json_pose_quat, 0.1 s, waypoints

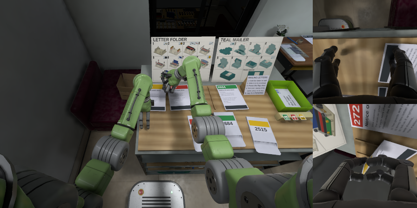R 680 -45 112, 26 48 -84, -93 -10 -35, 0, tips 1 0 146, 18 11 108, -18 11 108, -18 -11 108. L 500 60 46, -10 -1 -100, 99 -4 -9, 126, tips 19 74 147, 18 -74 146, -18 -74 147, -18 74 147. Base. Head 0 55. Camera 106 -1 733, 57 0 -82, 0 -100 0
{"right": {"position": [0.680, -0.045, 0.112], "rotation": [0.280, -0.739, 0.610, 0.053], "gripper": 0.000, "thumb": [0.001, 0.000, 0.146], "index": [0.018, 0.011, 0.108], "middle": [-0.018, 0.011, 0.108], "ring": [-0.018, -0.011, 0.108]}, "left": {"position": [0.500, 0.060, 0.046], "rotation": [0.031, -0.721, -0.691, 0.036], "gripper": 0.126, "thumb": [0.019, 0.074, 0.147], "index": [0.018, -0.074, 0.146], "middle": [-0.018, -0.074, 0.147], "ring": [-0.018, 0.074, 0.147]}, "base": [0.000, 0.000, 0.000], "head": [0.001, 0.959]}

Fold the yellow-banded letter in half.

{"right": {"position": [0.633, -0.041, 0.118], "rotation": [0.306, -0.759, 0.569, 0.078]}, "left": {"position": [0.500, 0.060, 0.044], "rotation": [0.034, -0.721, -0.691, 0.037], "thumb": [0.018, 0.074, 0.146], "middle": [-0.018, -0.073, 0.147], "ring": [-0.018, 0.074, 0.146]}, "base": [0.000, 0.001, 0.000], "head": [-0.010, 0.960]}
